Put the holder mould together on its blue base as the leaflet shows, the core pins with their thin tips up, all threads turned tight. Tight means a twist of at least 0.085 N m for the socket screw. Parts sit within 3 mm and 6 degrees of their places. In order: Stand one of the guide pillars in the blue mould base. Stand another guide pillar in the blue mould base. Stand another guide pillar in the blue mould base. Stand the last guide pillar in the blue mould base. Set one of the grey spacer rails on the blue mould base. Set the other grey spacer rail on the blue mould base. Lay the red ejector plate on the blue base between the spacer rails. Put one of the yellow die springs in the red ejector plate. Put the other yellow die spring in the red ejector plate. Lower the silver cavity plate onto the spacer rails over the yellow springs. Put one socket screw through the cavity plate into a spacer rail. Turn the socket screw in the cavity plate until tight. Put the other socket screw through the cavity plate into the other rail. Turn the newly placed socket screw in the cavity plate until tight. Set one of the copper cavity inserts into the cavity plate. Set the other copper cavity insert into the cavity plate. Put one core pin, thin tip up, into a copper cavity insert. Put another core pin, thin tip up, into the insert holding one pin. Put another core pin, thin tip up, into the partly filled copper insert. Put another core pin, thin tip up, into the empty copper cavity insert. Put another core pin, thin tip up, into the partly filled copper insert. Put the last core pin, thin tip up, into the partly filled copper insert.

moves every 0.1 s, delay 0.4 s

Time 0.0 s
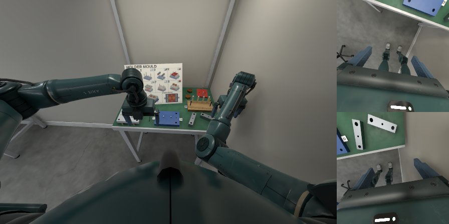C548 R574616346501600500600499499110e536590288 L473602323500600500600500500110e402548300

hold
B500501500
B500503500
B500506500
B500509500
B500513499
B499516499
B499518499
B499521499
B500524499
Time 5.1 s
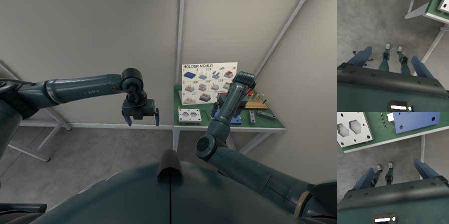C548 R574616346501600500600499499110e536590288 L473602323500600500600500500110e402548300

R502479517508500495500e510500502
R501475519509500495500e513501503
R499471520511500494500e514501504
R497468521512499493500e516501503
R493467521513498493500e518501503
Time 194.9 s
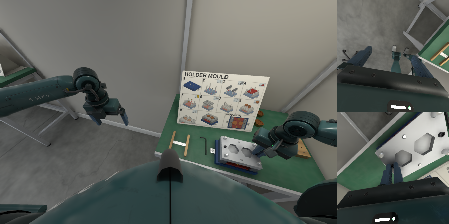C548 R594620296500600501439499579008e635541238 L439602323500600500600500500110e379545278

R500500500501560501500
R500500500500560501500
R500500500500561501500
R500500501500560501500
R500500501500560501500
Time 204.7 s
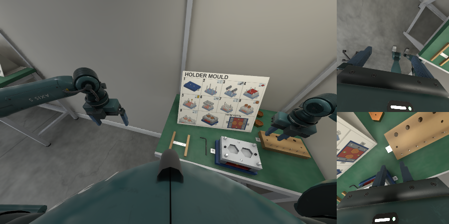C548 R621615317504599510591500458041e635546240 L439602323500600500600500499110e379545278

R511514532504468499500
R510515532504468500504
R510515532503468500500
R509514531503470500504
R509514529503472501500
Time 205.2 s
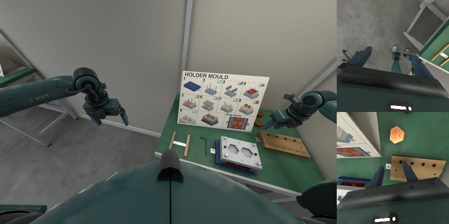C548 R629621333497599516599501516050e630562250 L439602323500600500600500500110e379545278

R507510521502479501500
R503504510501490500500
R501500502501497499500
R501500500
hold
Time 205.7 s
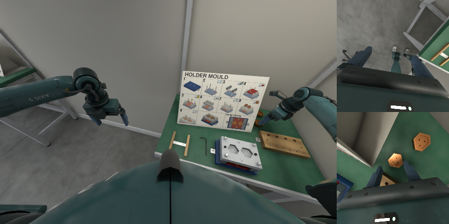C548 R634628348486598516578501562058e620569268 L439602322500600500600500500110e379545278

hold
hold
hold
R500500499
hold
hold
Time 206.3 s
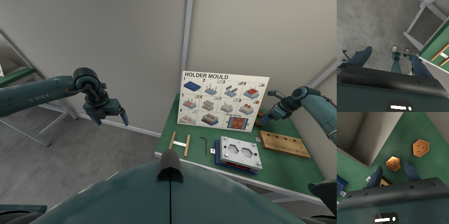C548 R634628349487598516576500565058e620569269 L439602323500600500600500499110e379545278

hold
R500508501
R500515501
R500516500
R500512500
R500507500
R500503500
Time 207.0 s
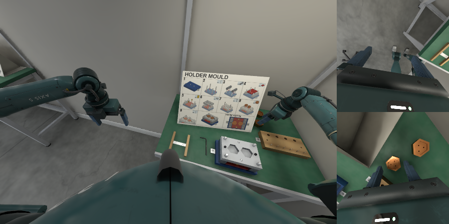C548 R634630349486598516576500564058e619570269 L439602323500600500600500499110e379545278

R500501500
hold
R500500500500500499460
R500500500500500499460
R500500500500500500460
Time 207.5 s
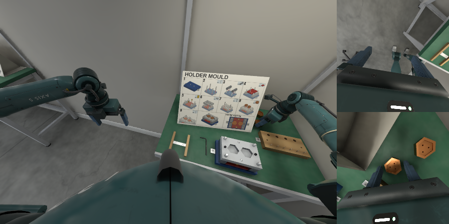C548 R634635349487598516576500565058e618571270 L439602322500600500600500500110e379545278

R500500500500500501460
R500500500500500500460
R500500500500500500490
R500500500500500500490
R500500500500500500490
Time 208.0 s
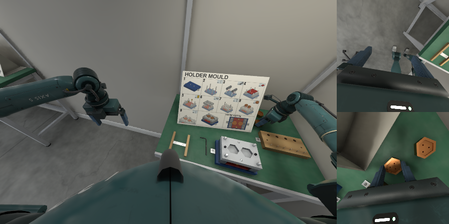C548 R634635349487598516576500565042e618571270 L439602323500600500600500500110e379545278

hold
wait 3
R497485494500498500500
R493472486500496500500
R488467474500493500500
R482469463500490501500
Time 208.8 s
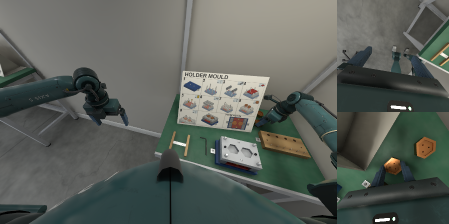C548 R634635349487598516576499565042e618571269 L439602323500600500600500500110e379545278

R480471456500488501500e526469454
R478472456500488501500e523459458
R474474457500488501500
R470476458500487501500
R465480461499487501500
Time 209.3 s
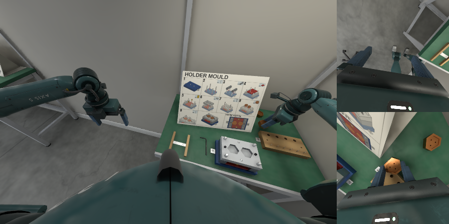C548 R627620334485598514566499575042e629562251 L439602322500600500600500500110e379545278

R460484464499487500500
R455489467500487500500
R453493470500487501500
R453497473500487501500
R455503475500488501500
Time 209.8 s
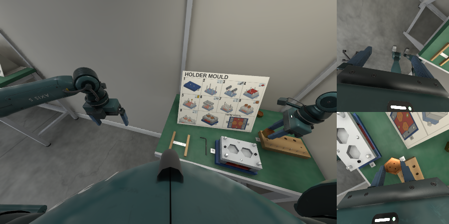C548 R610609313483598510547499588042e635534237 L439602323500600500600500500110e379545278

R468515482499492501500
R483523491
R494518497
hold
hold
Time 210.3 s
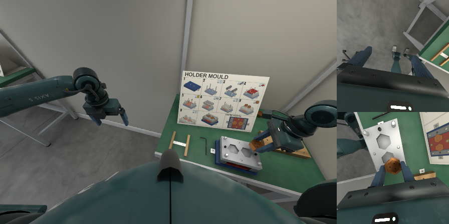C548 R588610299480598506528500596042e635530236 L439602323500600500600500500110e379545278

hold
R500499500500500499500
R499500500500500496500
R498501500499500493500
R499502500
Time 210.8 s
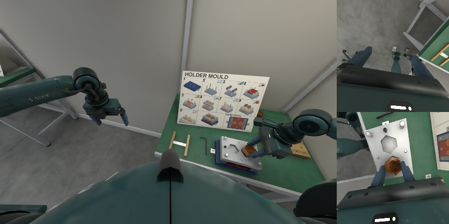C548 R586615298480598505528500596042e635533236 L439602323500600500600500499110e379545278

R500504500499500498500
R500504500
R499503499
R498501499
R497500499
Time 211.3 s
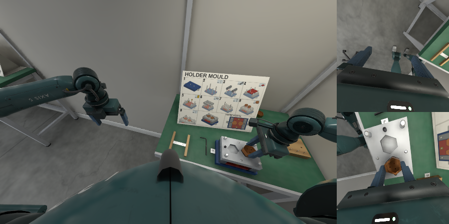C548 R586616298487599504528500596042e635540238 L439602322500600500600500500110e379545278

R497500500
R498500501
R498500502
R499499502
R499499502501500501500
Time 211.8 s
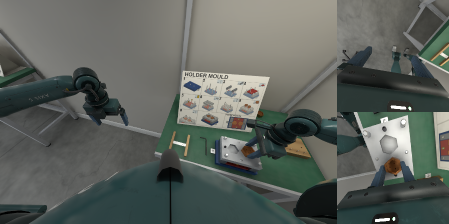C548 R585617298488599504528499596042e635541238 L439602322500600500600500500110e379545278

R499499503502500502500
R500500502502500503500
R500500501502500504500
R500502500502500504500
R500503500502500504500
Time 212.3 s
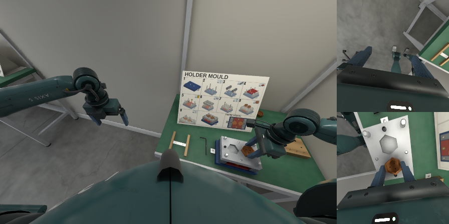C548 R585617298487599504527500596042e635542238 L439602323500600500600500500110e379545278

R500504500
R500505500
R500504500
R500502500
hold
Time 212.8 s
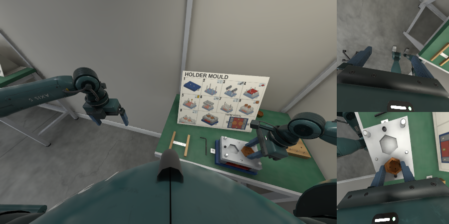C548 R586619298480598507527499596042e635536237 L439602323500600500600500500110e379545278

hold
R500499500
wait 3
R500500500500500500510
R500500500500500500508
hold
hold
R501495502500501500500
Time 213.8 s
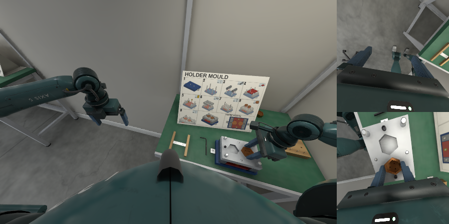C548 R586620298481598507527499596042e635537237 L439602322500600500600500500110e379545278

R503482506500504500500
R508471513500510500500
R515469524499520500500
R521471533499528500500
R523472537500531501500
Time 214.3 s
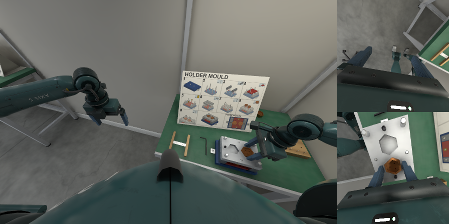C548 R586618299481598507529499596050e635535237 L439602323500600500600500500110e379545278

R523472537500532500500
R523472536500531500500
R523472537500531500500
R523472537500531500500
R523472537500531500500
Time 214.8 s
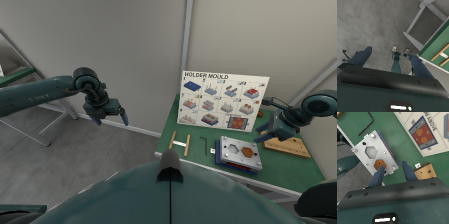C548 R596602314485598514567500575050e635542239 L439602322500600500600500499110e379545278

R523472536500531499500
R523472536500531499500
R523472536500531499500e485497540
R523473535500531499500e486487538
R523474534500530499500e487479534
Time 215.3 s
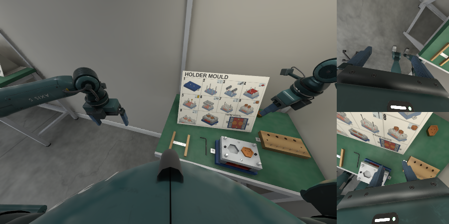C548 R608587334494598520597501526050e629558256 L439602322500600500600500500110e379545278

R519478528500524499500e488479528
R510488515501513499500
R503497505
hold
hold
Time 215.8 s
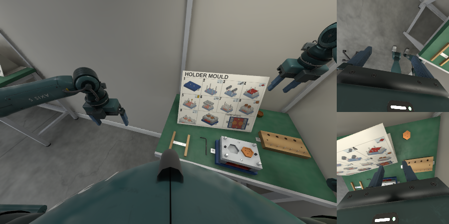C548 R620572352506598519595500470050e621551276 L439602322500600500600500500110e379545278

hold
hold
R501501500
hold
hold
hold
